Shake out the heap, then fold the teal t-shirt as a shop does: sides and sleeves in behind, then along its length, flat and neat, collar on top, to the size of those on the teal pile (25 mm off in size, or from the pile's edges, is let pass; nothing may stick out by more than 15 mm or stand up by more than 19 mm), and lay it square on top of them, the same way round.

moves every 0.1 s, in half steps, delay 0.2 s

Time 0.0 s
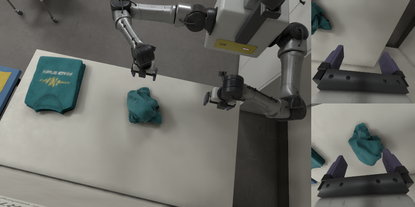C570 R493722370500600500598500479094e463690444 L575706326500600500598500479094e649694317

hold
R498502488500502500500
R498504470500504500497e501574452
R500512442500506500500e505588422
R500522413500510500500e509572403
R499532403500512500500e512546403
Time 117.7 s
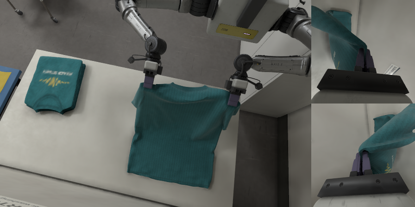C570 R497699342482550415511587549003e468683454 L590699322482550415489413452003e674649348

hold
hold
hold
hold
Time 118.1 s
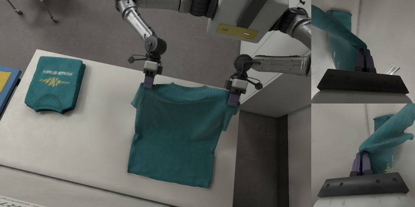C570 R497699342482550415511587549003e468683454 L590699322482550415489413452003e674649348

hold
hold
hold
hold
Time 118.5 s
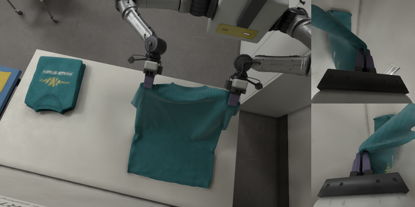C570 R497699342482550415511587549003e468683454 L590699322482550415489413452003e674649348

hold
hold
hold
hold
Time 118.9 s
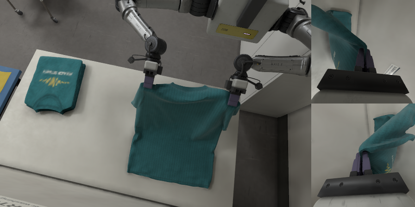C570 R497699342482550415511587549003e468683454 L590699322482550415489413452003e674649348

hold
hold
hold
hold
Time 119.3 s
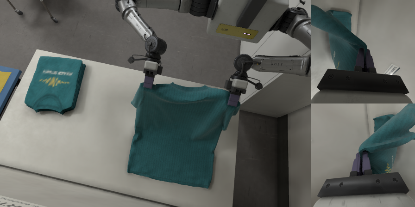C570 R497699342482550415511587549003e468683454 L590699322482550415489413452003e674649348

hold
hold
hold
hold
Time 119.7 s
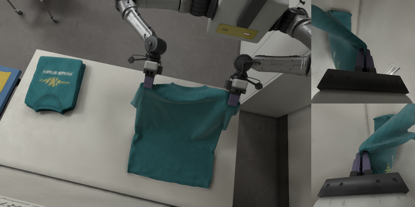C570 R497699342482550415511587549003e468683454 L590699322482550415489413452003e674649348

hold
hold
hold
hold
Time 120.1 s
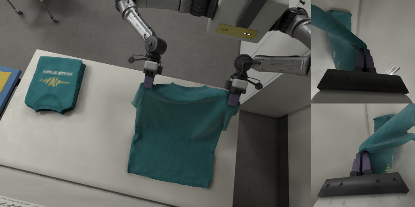C570 R497699342482550415511587549003e468683454 L590699322482550415489413452003e674649348

hold
R500508506 L501508504
R500520513503500500500 L505520512503500500500
R501538523504500499500 L508538522504500499500
R502552530506500498500 L511552528506500498500
R503562537507500499500 L513564534507500499500
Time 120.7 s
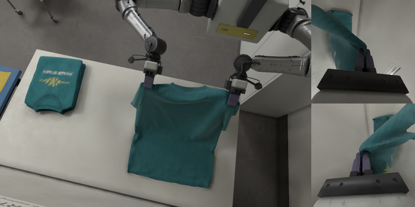C570 R497701343482550416511586549003e468683455 L590701323482550416489414451003e674650347

R504568541507500499500 L514568538507500499500e488530489
R507572542507500499500 L514572541509500498500e481532490
R507572542509500498500 L511572541509500498500
R507570542509500498500 L509572542509500498500
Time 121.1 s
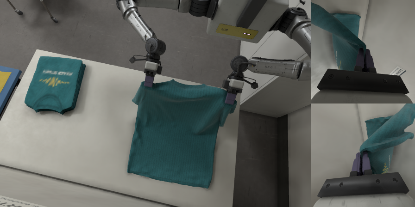C570 R498713351482554418511584553003e468687461 L593714330482554418488416447003e672656345

R508570543509500498500 L509570542509500498500
R508572543509500498500 L509570542510500499500
R509572542512500498500 L509570542510500499500e478544493
R509570542512500498500 L509572542510500497500
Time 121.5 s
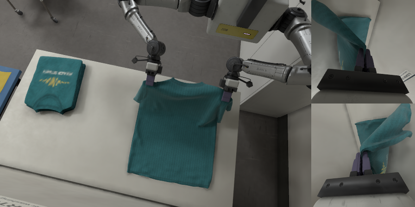C570 R500729360483559421513581558003e469690467 L595729339483559421487420442003e668665342

R509570542509500498500 L509570542510500497500
R508572543509500498500 L509570545509500498500
R509572545509500498500 L509572545509500498500
R511570543509500498500 L509572542509500498500e476554500
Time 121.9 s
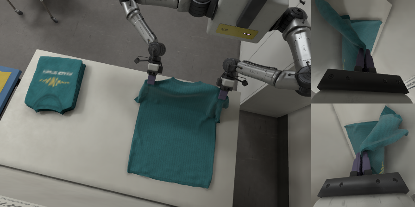C570 R501742368484564425514577563003e469692471 L597742347484564425486424437003e663675341

R509570542507500499500 L510570539e473554502
R508572538503500500500e499504498 L510570539e471560506
R508570538 L510570539e469564510
R508566538 L508566538500500500500
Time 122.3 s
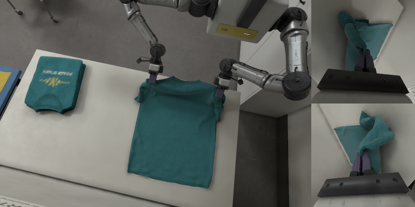C570 R503757377485569429515573567003e469693473 L599758356485569429485427433003e657688340

R507558533498500501500 L507558533498500501500
R506546529497500500500 L506546529
R505534525497500500500 L506534526497500500500
R504524517 L504524520
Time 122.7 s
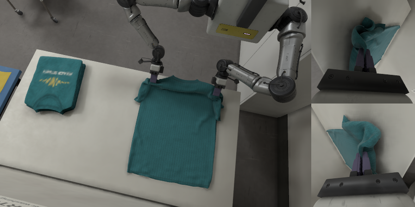C570 R505773386484569429514573567003e469695470 L601773365484568429486427433003e652701343

R502516512498500501519 L502514512497500500519
L500506503
L500502500
hold
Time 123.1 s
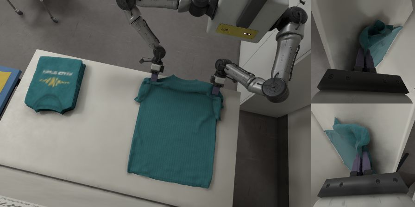C570 R506779390484567428514574566003e469697469 L601779369484567428486426434003e649707344

hold
hold
hold
hold
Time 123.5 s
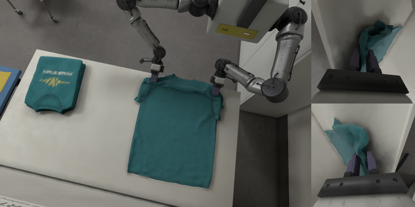C570 R506779390484567428514574566022e469697469 L602779369484567427486425435022e649708345

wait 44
R502496509 L501496507501500502504
R504492517502500499503 L503490516
R503486529504500499500 L506484529
R503478534506500498506 L507478533500500500504e484500506
R500474531509500498500 L506474529e484492503
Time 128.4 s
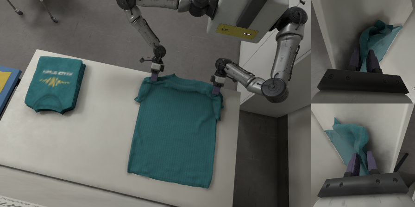C570 R507778392484567428514574566022e469696471 L602778371484567428486426434024e649708345

R497472521509502498505 L504470520502500499505
R494470508513506494500 L504470507511494501500
R488470502519512489505 L505470496524488503505
R483466496524516485500 L507468489531484502500
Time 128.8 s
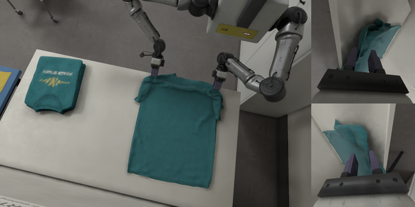C570 R507774398485571431515570569032e471693481 L603774377484567428486426434032e646707345

R479464491524516485505 L508464485531484502505
R478462490524516485500 L510462484531486502500
R475462490525516486505 L510462481531486502505
R478460490525516486500 L510460481531484502500
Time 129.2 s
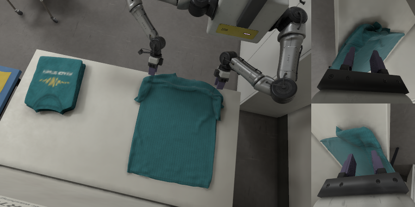C570 R504767398486581444527558577042e472690485 L604767376489579439493439421042e657703341

R478458490524516485505 L510458484531484502506
R479458494524516485500 L511458488531484502500e560474493
R482458497522516486503 L511460491531484502500e554472496
R488460502521520487500 L510460494525480502500e543480498
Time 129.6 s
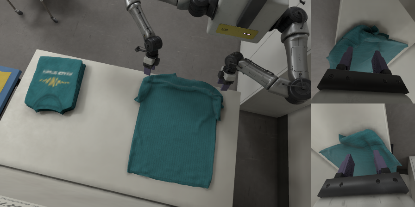C570 R498757395490592463543538582054e472689484 L607757372493592460505461408054e671697339

R490460503516526491500 L510458499520474502504e528488499
R491460505513532494500 L510460502514468501500e520488499
R491458505512534495504 L508460501513466500500e513484500
R491458502510536494500 L510458499511464501500e511480501
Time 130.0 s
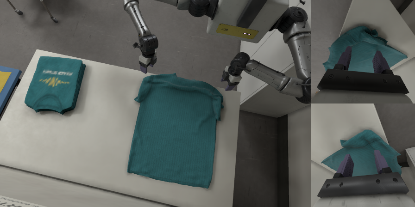C570 R495748395494597478558521578057e471689482 L609748370496597478520479404058e680693339

R491460502510536494500 L510460499510464499504
R493460504510536497500 L510460499512466498500
R492458506510534497504 L508458501513466500500
R494458505512534495500 L508458501511464501500
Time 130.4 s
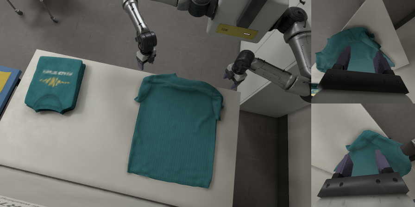C570 R493739396494599488578513562061e471689480 L611739371501599486545487412062e683689339

R494458502510536494500 L508458501510464499504
R494460502512536495500 L507458499512464498500
R495458504510534497503 L506458500513466500500
R497458503510534497500 L506458500511466501500
